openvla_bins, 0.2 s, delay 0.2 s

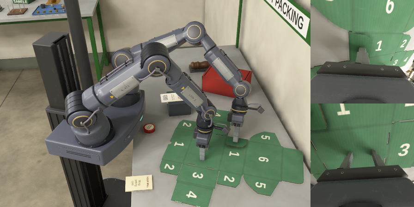R 208 205 1405, 6 82 56, -33 55 -77, 59. L 352 156 1450, -7 97 23, -32 20 -93, 0. Base. Camera 986, -6 -83 -56

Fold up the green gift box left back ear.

128 128 128 128 128 128 139 128 118 124 133 129 126 1 128 128 128
